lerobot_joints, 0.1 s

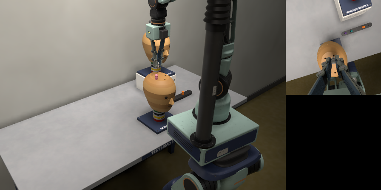R joints -38 -2 -32 118 -1 63 1, 380 33 309, 0 1 -100, 9 -100 -1, 13. Torso joints 341. Base. Camera -661 691 851, 76 -42 -50, -49 -87 -1
{"j1.pos": -38.2, "j2.pos": -2.0, "j3.pos": -32.3, "j4.pos": 118.4, "j5.pos": -0.8, "j6.pos": 63.4, "j7.pos": 1.1, "grip.pos": 10, "t1.pos": 340.7, "forward.pos": 0.0, "left.pos": 0.0, "turn_left.pos": 0.0}

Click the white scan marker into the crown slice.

{"j1.pos": -37.9, "j2.pos": -1.2, "j3.pos": -32.5, "j4.pos": 119.3, "j5.pos": -0.4, "j6.pos": 61.8, "j7.pos": 0.6, "grip.pos": 0, "t1.pos": 340.6, "forward.pos": 0.0, "left.pos": 0.1, "turn_left.pos": 0.0}
